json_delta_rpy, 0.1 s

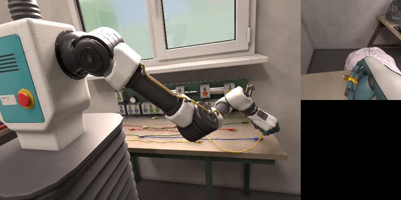R 431 -666 43, 41 -10 -91, -47 -88 -12, 1, tips 18 35 106, 18 57 108, 6 46 61, -11 44 54, -22 42 49. Base. Camera -369 -431 478, 90 32 -29, 28 -95 -14

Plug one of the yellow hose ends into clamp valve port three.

{"arm": {"position": {"x": -0.7, "y": 0.7, "z": 0.9}}, "base": {"forward": 0.9, "left": -6.0, "turn_left": 1.2}}
